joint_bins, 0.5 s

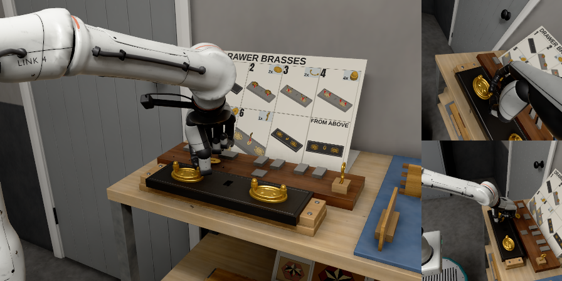R joints 13 -5 112 18 58 -76, 564 -2 59, 0 0 -100, 85 52 0, 0, tips 17 54 155, 31 79 157, 9 63 102, -14 58 91, -30 57 82. Torso joints 308. Base. Camera -158 -458 471, 80 47 -37, 50 -87 -3

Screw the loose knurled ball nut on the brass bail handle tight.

128 128 128 128 128 128 0 130 123 129 125 133 130 128 128 128 128 128 128 128 128 128 128 128 128 128
